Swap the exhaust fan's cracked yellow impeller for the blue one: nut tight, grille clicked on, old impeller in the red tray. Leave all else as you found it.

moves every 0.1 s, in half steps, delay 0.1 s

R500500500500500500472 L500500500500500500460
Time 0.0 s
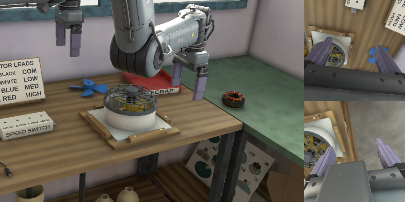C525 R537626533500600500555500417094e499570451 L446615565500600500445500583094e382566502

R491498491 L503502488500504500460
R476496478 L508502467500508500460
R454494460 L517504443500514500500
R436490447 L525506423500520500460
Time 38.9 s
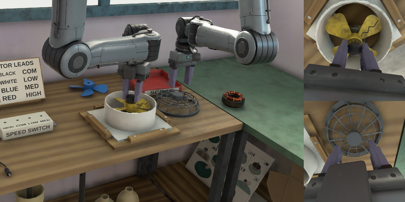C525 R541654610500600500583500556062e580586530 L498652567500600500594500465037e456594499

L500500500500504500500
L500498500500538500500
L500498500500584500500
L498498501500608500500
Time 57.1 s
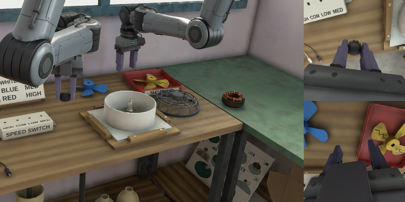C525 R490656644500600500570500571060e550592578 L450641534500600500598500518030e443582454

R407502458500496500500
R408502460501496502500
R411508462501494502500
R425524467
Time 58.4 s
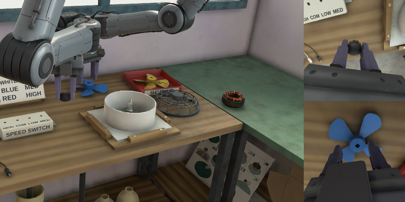C525 R454666628500600500566500575060e528584583 L449641534500600500598500518030e443582454

R512516506
R509524505
R503524501
R499514498
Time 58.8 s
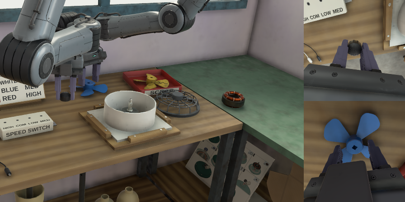C525 R456668629500600500566500575060e528584583 L450641534500600500598500518030e443582454

hold
R500502500
R500502500500500500460
R500500500500500500460
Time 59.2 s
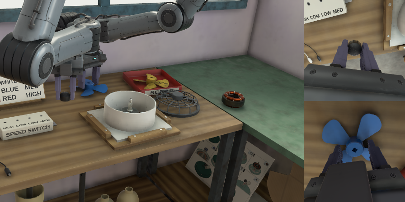C525 R456671629500600500566500575060e527583584 L449641534500600500598500518030e443582454

R500500500500500500460
hold
hold
R500498500500500500460
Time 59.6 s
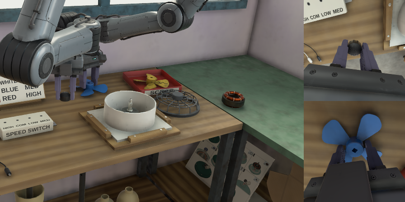C525 R456671629500600500566500575041e527583584 L449641534500600500598500518030e443582454

R500498500500500500490
R500500500500500500490
R500500500500500500490
R500500500
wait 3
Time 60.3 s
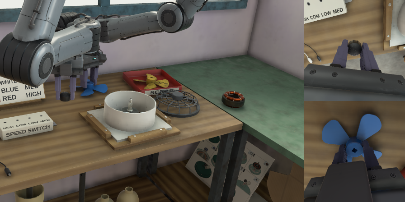C525 R456671629500600500566500575039e527583584 L450641534500600500598500518030e443582454

hold
R500478500500496500500
R500454500500492500500
R501430497500488500500
R506412493500486500500
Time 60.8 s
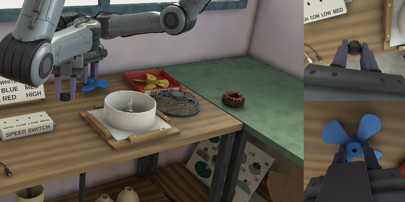C525 R456666629500600500564500577039e529585583 L449641534500600500598500518030e443582454

R517408479499482498500
R529416459499480498500
R543440437500480500500
R553464421500480500500
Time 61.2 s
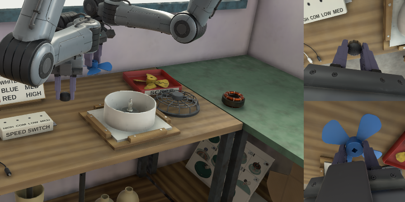C525 R460645622499600500552500585039e538589578 L449641534500600500598500518030e443582454

R559484414499480498500
R560496412499482498500
R560502412499484498500
R560502412499484498500
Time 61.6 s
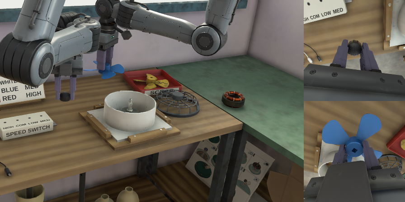C525 R473642603500600500539500592039e554594568 L449641534500600500598500518030e443582454

R561502414500484500500
R559502414500484500500
R559502414497484499500
R554502419497484499500
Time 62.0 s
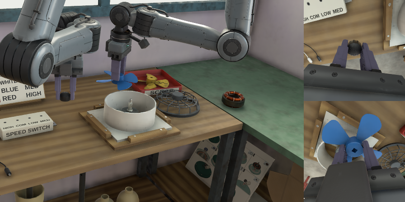C525 R485642586500600501529499596039e572594561 L450641534500600500598500518030e443582454

R545504432500488500500
R535508448500492500500
R527512463
R519512471
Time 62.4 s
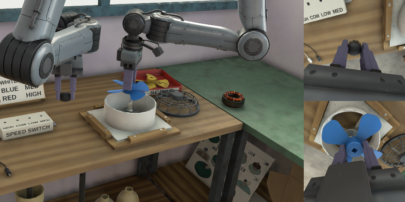C525 R496643570500600500520500598039e585592560 L450641534500600500598500518030e443582454

R510508484
hold
R500500500
hold
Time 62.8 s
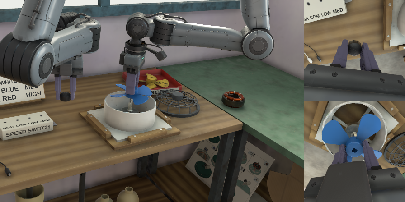C525 R498645567500600500520500598039e588591561 L449641534500600500598500518030e443582454

hold
R499504503
R499508503
R501508502
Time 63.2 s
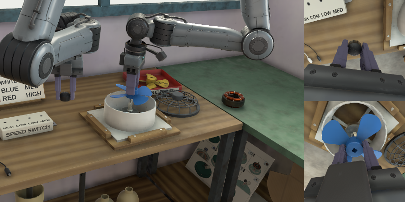C525 R498645567500600500520500598039e589591561 L449641534500600500598500518030e443582454

R500510500
R500510500
R500510500
R500510500
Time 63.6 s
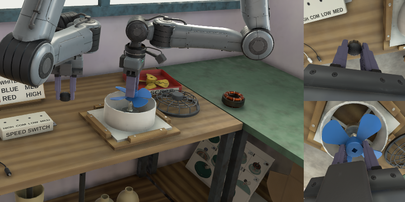C525 R498647567500600500520500598039e588591561 L449641534500600500598500518030e443582454

R500510500
R500510500
R500510500
R500512500
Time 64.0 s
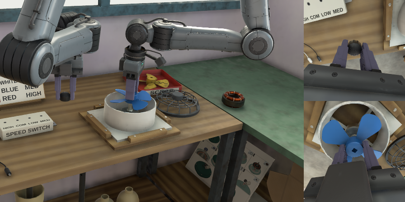C525 R498650567500600500520500598039e588591561 L449641534500600500598500518030e443582454

R500512500
R500510500
R500510500
R500510500
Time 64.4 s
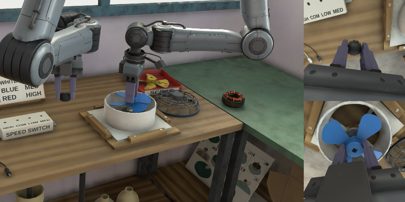C525 R498652567500600500520500598039e588591561 L449641534500600500598500518030e443582454

R500510500
R501510502
R501510502
R500510500
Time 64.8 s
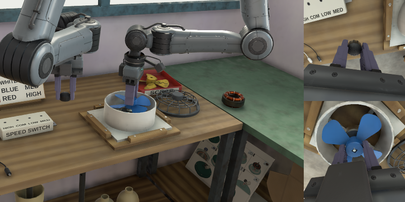C525 R498655567500600500520500598039e588591561 L449641534500600500598500518030e443582454

R500510500
R500510500
R500510500
hold
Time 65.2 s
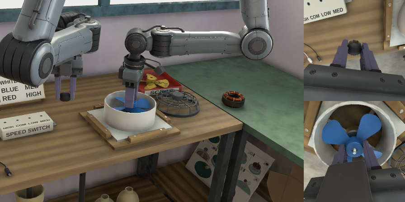C525 R498657567500600500520500598039e588591562 L449641534500600500598500518030e443582454

hold
R500504500500500500517
hold
hold
hold
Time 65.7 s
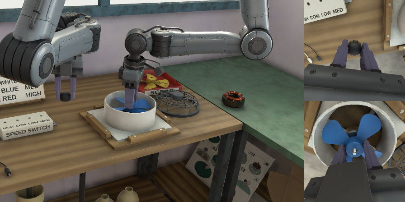C525 R498657567500600500520500598041e588591561 L450641534500600500598500518030e443582454

hold
hold
R501496502 L504500503
R501478502 L514500511500504500500
R504458503500502500500 L530500521500508500500
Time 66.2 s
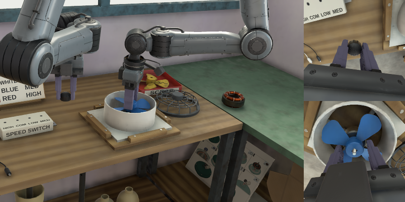C525 R498657567500600500520500598056e588591561 L450641534500600500598500517030e443582454

R513440514500508500500 L549500534500512500500
R529434528500516500506 L565500544499516498500
R551456551500530500500 L576500553499518498500
R568486568500542500500 L582500556501520497500
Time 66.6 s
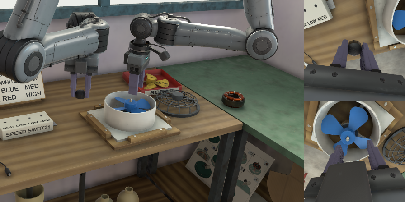C525 R503644572499600500529500596056e591590559 L462641543500600499600500507030e436584462

R575502573500546500500 L581500554502520499500
R575504575502546499500 L583500554500520500500
R574504576502546499500 L579500555500520500500
R574506578502546499500 L579500555501520497500
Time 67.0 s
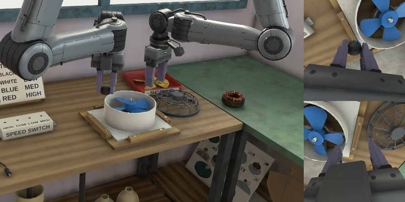C525 R519644588500600500560500580062e599585547 L480641555499600500600501491030e436589480

R573520574500546500500 L574502549501518497500
R569534571500542500500 L565506544500516500500
R558550561502526499500 L546516531500512500500
R547560548 L527528520500508500500
